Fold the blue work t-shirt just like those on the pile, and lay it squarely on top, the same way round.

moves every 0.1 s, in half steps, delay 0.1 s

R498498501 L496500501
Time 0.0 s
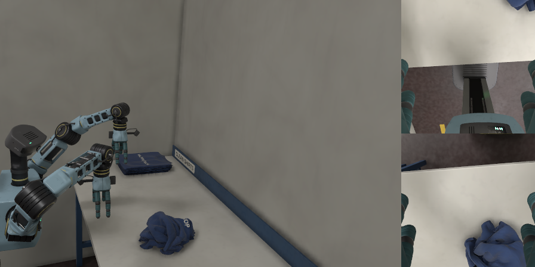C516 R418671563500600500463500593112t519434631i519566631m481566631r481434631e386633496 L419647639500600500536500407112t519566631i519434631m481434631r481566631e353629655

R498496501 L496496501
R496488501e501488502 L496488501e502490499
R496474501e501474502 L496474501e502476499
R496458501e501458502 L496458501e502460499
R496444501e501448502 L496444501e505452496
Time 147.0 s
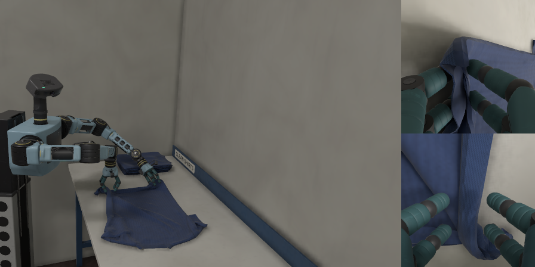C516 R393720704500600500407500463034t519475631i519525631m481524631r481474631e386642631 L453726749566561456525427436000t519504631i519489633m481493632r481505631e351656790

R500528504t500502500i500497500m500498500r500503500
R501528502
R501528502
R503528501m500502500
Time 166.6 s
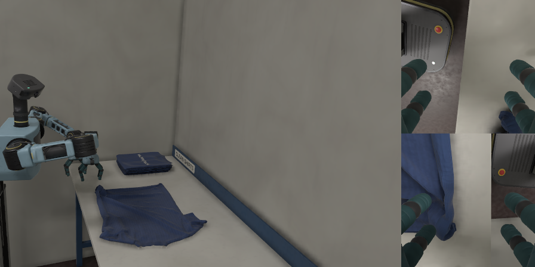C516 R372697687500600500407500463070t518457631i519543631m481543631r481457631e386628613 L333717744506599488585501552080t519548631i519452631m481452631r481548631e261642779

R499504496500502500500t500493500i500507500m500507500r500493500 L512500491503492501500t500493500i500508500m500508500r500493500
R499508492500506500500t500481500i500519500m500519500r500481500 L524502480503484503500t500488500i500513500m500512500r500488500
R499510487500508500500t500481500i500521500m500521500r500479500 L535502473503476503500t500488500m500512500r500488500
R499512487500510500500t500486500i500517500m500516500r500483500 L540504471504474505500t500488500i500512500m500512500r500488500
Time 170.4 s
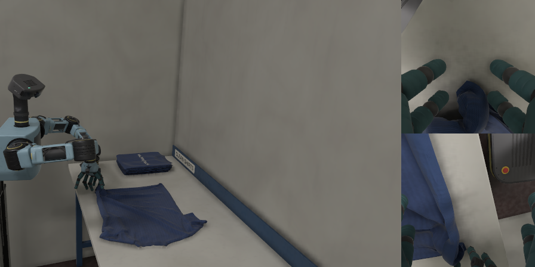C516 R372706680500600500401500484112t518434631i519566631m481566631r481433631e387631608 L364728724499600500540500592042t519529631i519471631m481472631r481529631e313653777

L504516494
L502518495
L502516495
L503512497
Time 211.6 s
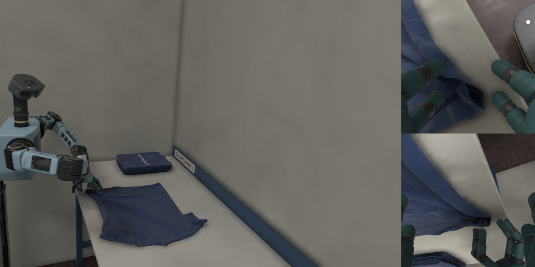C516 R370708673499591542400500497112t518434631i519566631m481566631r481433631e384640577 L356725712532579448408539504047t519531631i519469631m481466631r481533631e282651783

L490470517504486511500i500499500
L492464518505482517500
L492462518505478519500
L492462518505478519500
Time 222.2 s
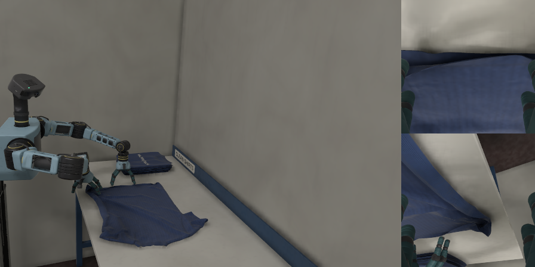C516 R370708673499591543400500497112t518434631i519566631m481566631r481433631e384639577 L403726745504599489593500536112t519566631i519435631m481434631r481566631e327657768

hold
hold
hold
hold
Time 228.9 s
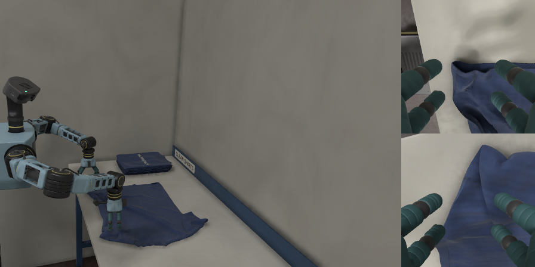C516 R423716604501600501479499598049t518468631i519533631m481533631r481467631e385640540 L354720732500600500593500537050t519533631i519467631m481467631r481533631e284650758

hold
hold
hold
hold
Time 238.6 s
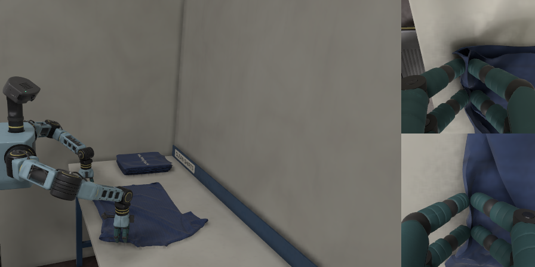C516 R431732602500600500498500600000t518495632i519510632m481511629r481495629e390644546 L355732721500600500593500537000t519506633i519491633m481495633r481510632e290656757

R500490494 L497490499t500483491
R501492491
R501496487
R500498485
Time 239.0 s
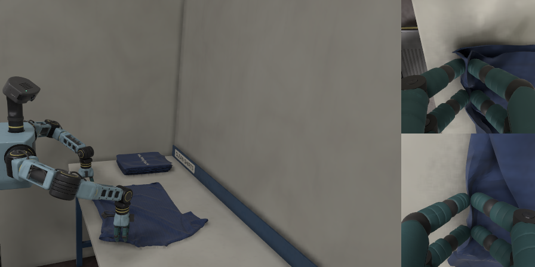C516 R431731601500600500498500600000t518495632i519510632m481511629r481495629e389644546 L355731721500600500593500537000t519506632i519491633m481495633r481510632e290656757

R500498485 L497498499
R500498485
R500498485 L496498500
R502500484
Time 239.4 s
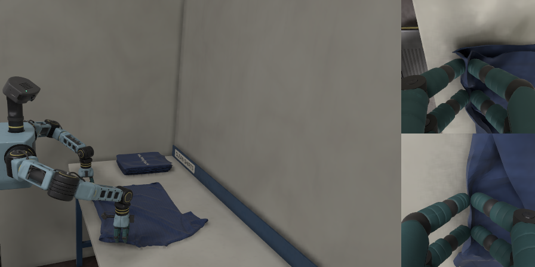C516 R432730599500600500498500600000t518495632i519510632m481511629r481495629e388644544 L355731721500600500593500537000t519506632i519491633m481495633r481510632e290656757

R502500484
R500500483 L497498499
R500498483
R500498483
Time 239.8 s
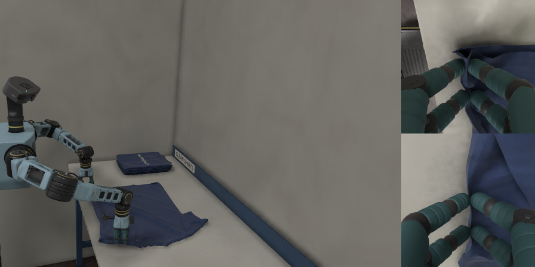C516 R432731596500600500498500600000t518495632i519510632m481511629r481495629e387644543 L354731721500600500593500537000t519506632i519491633m481495633r481510632e289656757

R500498485
hold
R500500494
hold
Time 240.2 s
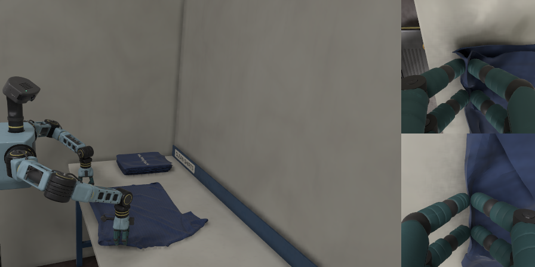C516 R433730594500600500498500600000t518495632i519510632m481511629r481495629e386644541 L354730721500600500593500537000t519506632i519491633m481495633r481510632e289656757

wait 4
R498498501 L496498501
hold
hold
hold
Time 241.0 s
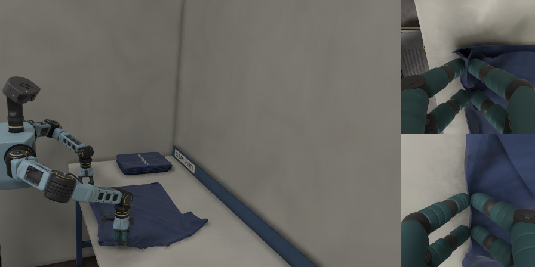C516 R433731594500600500498500600000t518495632i519510632m481511629r481495629e386644541 L354730721500600500593500537000t519506632i519491633m481495633r481510632e289656757

hold
R499500496
R500502494
R498502490
R500502489
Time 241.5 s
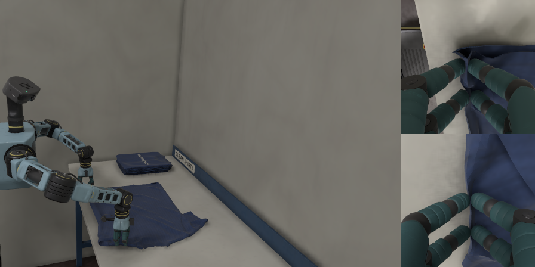C516 R433731593500600500498500600000t518495632i519510632m481511629r481495629e386644541 L354730721500600500593500537000t519506632i519491633m481495633r481510632e289656757

R500502489
R500504489
hold
hold
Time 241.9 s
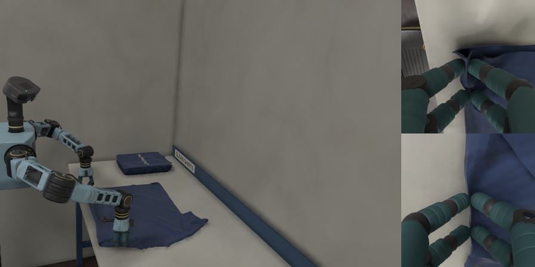C516 R433731592500600500498500600000t518495632i519510632m481511629r481495629e386644541 L354730721500600500593500537000t519506632i519491633m481495633r481510632e289656757

hold
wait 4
R499498498t500513493i500480490m500488495r500512494
R499498496t500502497i500492495m500497498r500501498
R499498492t500485499i500509499m500511501r500485502
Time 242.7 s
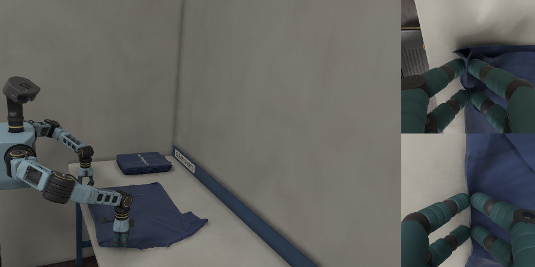C516 R433732591500600500498500600000t518495632i519510632m481511629r481495629e386644540 L354730721500600500593500537000t519506632i519491633m481495633r481510632e289656757

R500498489t500478500i500518500m500517502r500478502
R500498485t500478500i500520500m500517502r500479502
R500496483t500489500i500513500r500487501
R498494479i500505500
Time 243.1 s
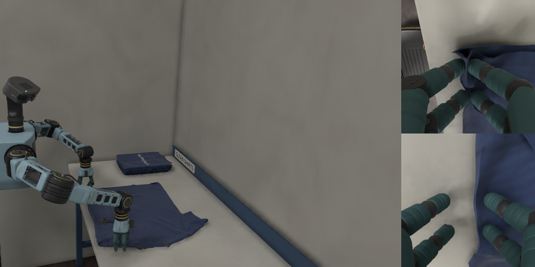C516 R433732590500600500498500600037t518473631i519526631m481525631r481475631e385644540 L354730721500600500593500537000t519506632i519491633m481495633r481510632e289656757

R499492477
R500490472
R500488474
R500482478
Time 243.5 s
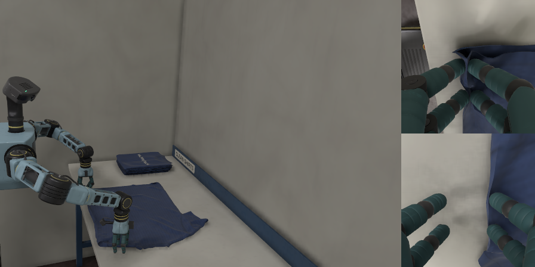C516 R434730586500600500498500600040t518472631i519528631m481528631r481472631e383644537 L354730721500600500593500537000t519506632i519491633m481495633r481510632e289656757

R499474486
R498470490
R498466494
R498466494
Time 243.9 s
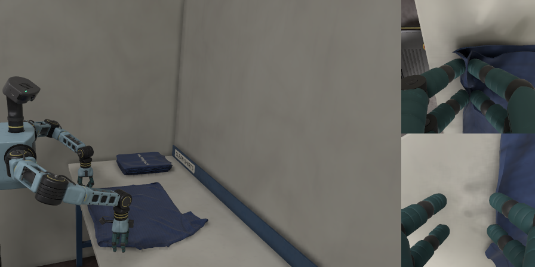C516 R434727583501600500498500600040t518472631i519528631m481528631r481472631e381643535 L354730721500600500593500537000t519506632i519491633m481495633r481510632e289656757

R497466497501498502500
R496472501501486502500
R495478509500470500500
R493482516500460500500
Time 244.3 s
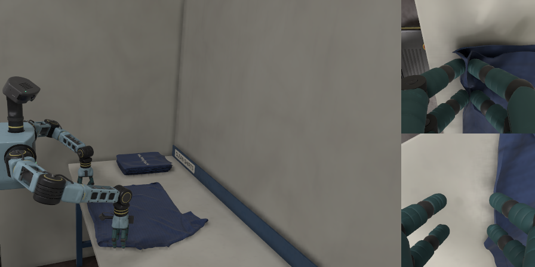C516 R434722583500600500494500600040t518472631i519528631m481528631r481472631e380642534 L354730721500600500593500537000t519506632i519491633m481495633r481510632e289656757

R491484521500454500500
R491484521500454500500e507492506
R491484521500452500500e506492509
R491486521500454500500e506492509
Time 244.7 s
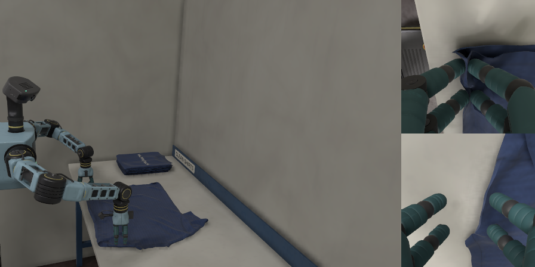C516 R433719586500600500470500595040t518472631i519528631m481528631r481472631e380642534 L354730721500600500593500537000t519506632i519491633m481495633r481510632e289655757

R491486521500452500500e506490509
R491486521500452500500e507494508
R490484519500452500500
R490484519500454500500
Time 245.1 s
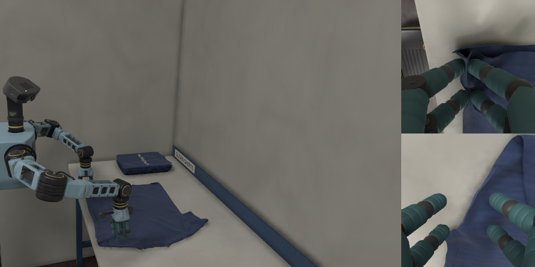C516 R432717589500600500446500584040t518472631i519528631m481528631r481472631e381640535 L354730721500600500593500537000t519506632i519491633m481495633r481510632e289655757

R490484519500454500500
R491486521500454500500
R491486521500452500500
R491486521500452500500
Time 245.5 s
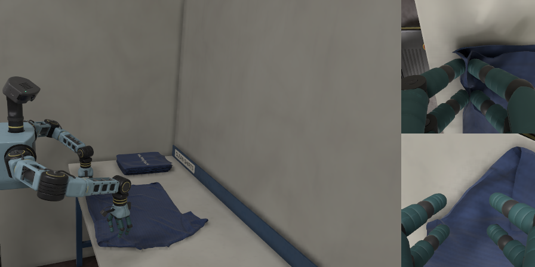C516 R430715592500600500426500567040t518472631i519528631m481528631r481472631e382640536 L354730721500600500593500537000t519506632i519491633m481495633r481510632e289656757

R491486521500454500500
R491488521500454500500
R491494521500452500500
R491498521500450500500
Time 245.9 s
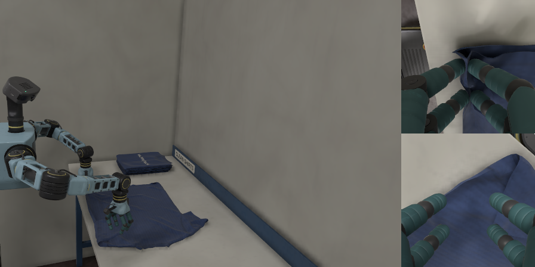C516 R429713596500600500411500546040t518472631i519528631m481528631r481472631e383640537 L354730721500600500593500537000t519506632i519491633m481495633r481510632e289656757

R492500523500450500500
R490500523500452500500
R490500523500452500500e513496516
R492500523500452500500e510490513
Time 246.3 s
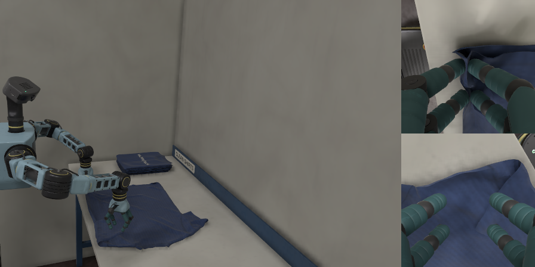C516 R428713599500600500402500520040t518472631i519528631m481528631r481472631e384640539 L354730721500600500593500537000t519506632i519491633m481495633r481510632e289656757

R492500523502450499500
R492502523502450499500
R491500521500450500500
R491500521500452500500
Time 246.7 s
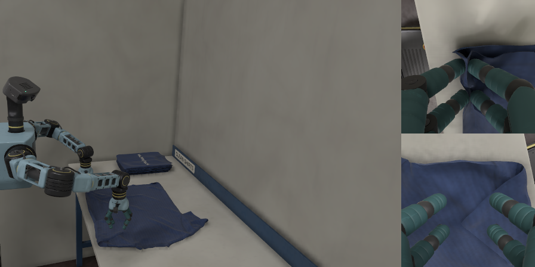C516 R427714603500600500400500492040t518472631i519528631m481528631r481472631e386639541 L354730721500600500593500537000t519506632i519491633m481495633r481510632e289656757

R491500521500452500500
R492500523500452500500
R492500523500450500500
R492500523500450500500
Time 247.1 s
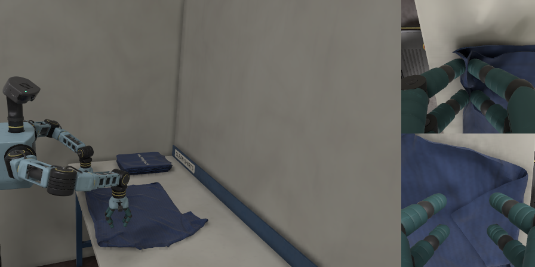C516 R426714607500600500406500466040t518472631i519528631m481528631r481472631e388639543 L354730721500600500593500537000t519506632i519491633m481495633r481510632e289656757

R491502521502454499500
R493500514502466499500
L497500499
hold
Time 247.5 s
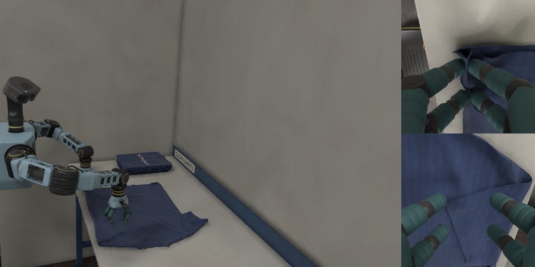C516 R425714610500600500417500445040t518472631i519528631m481528631r481472631e389639545 L354730721500600500593500537000t519506632i519491633m481495633r481510632e289656757

R498500501
hold
hold
R495506510500496500500t500502500i500496500m500497500r500504500
R493514520500492500500t500506499i500491498m500492499r500509498
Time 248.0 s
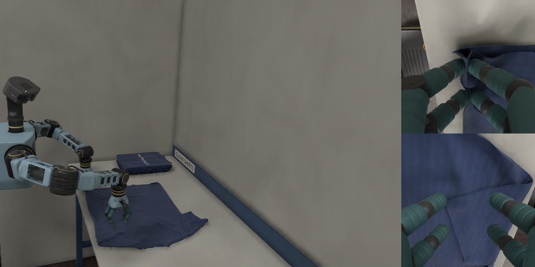C516 R425714610500600501418500443040t518472631i519528631m481528631r481472631e389639545 L354730721500600500593500537000t519506632i519491633m481495633r481510632e289656757

R489520528500490500500t500502500i500497500m500497500r500503500
R488522530499488498500t500499500i500502500m500501500r500498500
R489522532499488498500
R489522532499488498500m500503501
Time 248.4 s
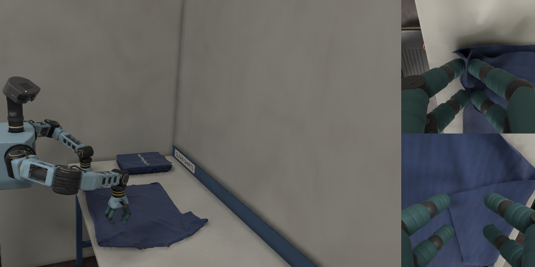C516 R424717614500600500421500439033t518475631i519524631m481524630r481476631e391640548 L354730721500600500593500537000t519506632i519491633m481495633r481510632e289656757

R489522532500488500500
R489524532500488500500
R489524532500488500500
R489522532500488500500e514504531
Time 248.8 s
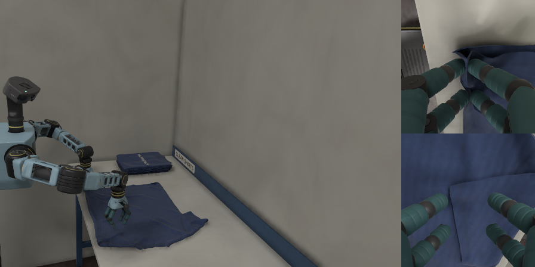C516 R422721619500600500425500434037t518473631i519527631m481527631r481473631e393641553 L354730721500600500593500537000t519506632i519491633m481495633r481510632e289656757

R488522530500488500500e514502531
R488522530500488500500
R492520523
R493518516
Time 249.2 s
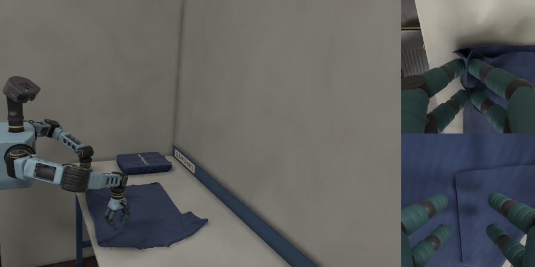C516 R421725624500600499429499429038t518473631i519527631m481527631r481473631e395642558 L354730721500600500593500537000t519506632i519491633m481495633r481510632e289655757

R497516508
R498516505
R497516503
R497516503
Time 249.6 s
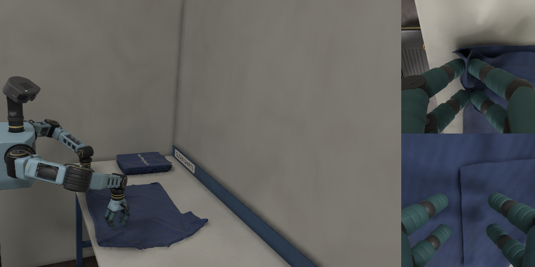C516 R420728626500600499431499428038t518473631i519527631m481527631r481473631e396643560 L354730721500600500593500537000t519506632i519491633m481495633r481510632e289655757

R497514503
R497514503
R497514503
R497514503
